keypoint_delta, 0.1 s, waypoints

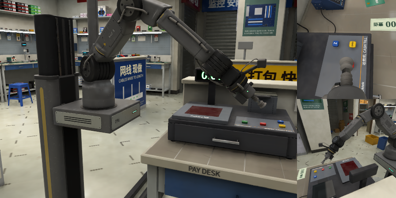R 366 177 760, 76 65 -8, -11 0 -99, 40. Camera 327, 0 20 98, 100 0 0

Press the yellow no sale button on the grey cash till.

R527504490501501499501501499
